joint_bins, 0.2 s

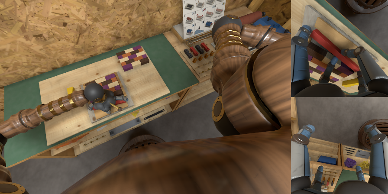R joints 34 74 90 119 104 97 -35, 71 -748 228, -1 0 -100, 46 89 0, 195, tips 0 -110 179, 109 0 179, 0 109 179, -109 0 179. L joints 50 59 -116 131 39 -91 81, 464 86 65, 20 -2 -98, -97 10 -20, 21, tips 0 20 178, 119 0 176, 0 -21 179, -118 0 175. Torso joints 428. Base. Camera 93 -25 835, 39 -15 -91, -37 -93 0

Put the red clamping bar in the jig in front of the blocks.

128 128 128 128 128 128 128 255 128 128 128 128 128 128 128 128 128 128 128 128 131 130 114 137 96 132 139 35 128 131 128 130 128 127 128 125 128 126 128 127 128 128 128 128
